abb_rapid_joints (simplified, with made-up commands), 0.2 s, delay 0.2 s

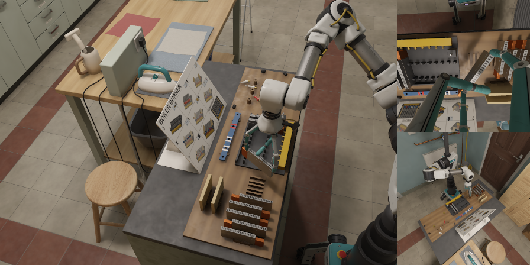R joints 135 38 -115 124 118 -76 24, 479 -106 162, 0 0 -100, 63 78 0, 121, tips 0 53 154, 64 36 202, -65 36 202. Torso joints 303. Base. Camera 486 730 1202, 19 -64 -74, -98 -20 -7
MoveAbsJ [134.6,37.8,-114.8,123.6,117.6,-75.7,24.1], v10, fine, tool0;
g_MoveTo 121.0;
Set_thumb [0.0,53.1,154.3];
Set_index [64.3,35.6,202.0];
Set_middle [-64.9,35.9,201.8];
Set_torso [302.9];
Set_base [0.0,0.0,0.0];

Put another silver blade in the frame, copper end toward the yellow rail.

MoveAbsJ [140.6,41.4,-121.5,126.3,119.3,-74.2,55.6], v150, fine, tool0;
g_MoveTo 106.3;
Set_thumb [0.0,53.0,154.5];
Set_index [57.9,33.7,202.8];
Set_middle [-58.1,34.9,202.8];
